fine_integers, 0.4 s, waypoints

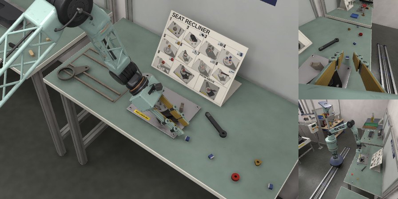R 599 -697 960, -21 -74 -64, -96 28 0, 42. Base. Camera -339 -709 2242, 63 10 -77, 16 -99 0
59882,-69718,96043,14143,-18821,6657,4228,0,0,0

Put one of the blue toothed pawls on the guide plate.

59107,-72620,91279,14532,-18514,6887,4226,9,8,-2
